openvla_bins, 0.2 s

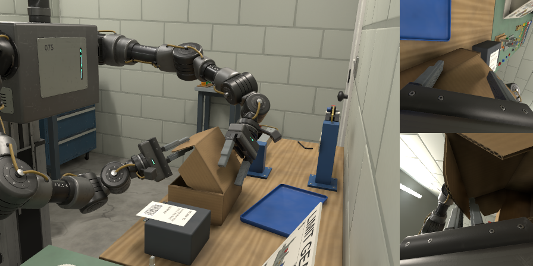R -36 31 1038, 87 -41 27, 41 91 8, 14. L 83 104 997, -36 83 -43, -47 -56 -68, 93. Base. Camera 482, 4 -96 -27

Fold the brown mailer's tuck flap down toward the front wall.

128 132 129 137 122 150 54 127 128 128 127 130 127 216 128 128 128
